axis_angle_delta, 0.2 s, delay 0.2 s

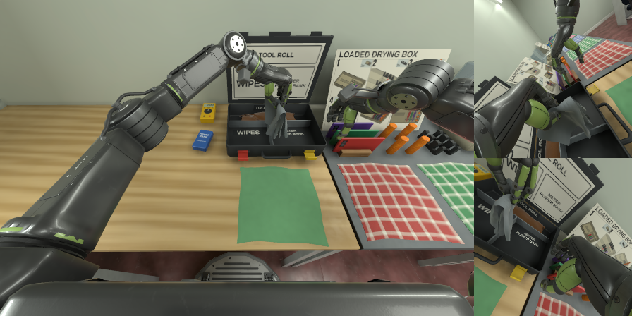R 487 -302 160, 3 0 -100, 100 -1 3, 60, tips 15 9 124, 21 84 125, 4 84 125, -13 85 122, -28 87 109. L 571 -145 183, 1 -30 -95, -6 95 -30, 0, tips 15 -32 123, 21 -47 125, 4 -45 125, -13 -47 122, -27 -48 110. Base. Head 0 52. Camera 98 -2 506, 61 0 -79, 0 -100 0

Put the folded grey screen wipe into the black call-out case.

right position: 0.0 0.0 0.0; gripper: 6.0; thumb: 0.0 -0.1 0.0; index: 0.0 0.0 0.0; middle: 0.0 -0.1 0.0; ring: 0.0 0.0 0.0; little: 0.0 0.0 0.0
left position: 0.2 -0.4 -4.7; rotation: -1.00 -0.06 -0.06 2.3; thumb: 0.5 -3.8 -1.9; index: -0.3 2.2 -1.2; middle: 0.1 0.9 -0.6; ring: 0.0 0.0 0.0; little: 0.0 0.0 0.0
base: 0.0 0.0 0.0
